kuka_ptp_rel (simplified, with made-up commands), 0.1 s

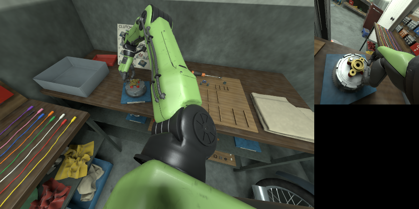R joints -56 126 56 82 57, 450 -485 95, -8 0 -100, 13 99 -1, 10, tips 18 29 106, 18 65 108, 6 44 74, -10 40 66. Torso joints 625. Base. Head -66 52. Camera 81 -69 523, 25 -56 -79, -91 -41 0

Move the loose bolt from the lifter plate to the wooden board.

PTP_REL {A1 0.83, A2 -0.59, A3 0.72, A4 -0.87, A5 1.48}
GRIP(10.1)
SET_index({index_x 0.0, index_y -1.3, index_z -0.1})
